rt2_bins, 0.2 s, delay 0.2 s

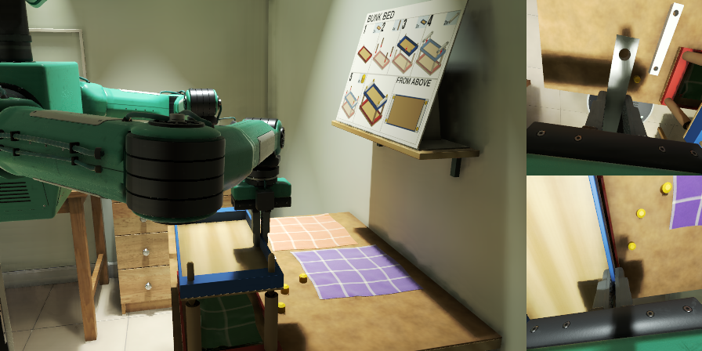R 520 -206 165, -1 0 -100, 100 0 -1, 4. L 439 124 198, 0 1 -100, -1 -100 -1, 23. Base. Camera 346 -995 518, 21 94 -26, 98 -22 0

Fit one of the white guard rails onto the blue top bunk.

0 128 128 125 128 128 129 255 128 128 128 128 128 128 225 128 128 128
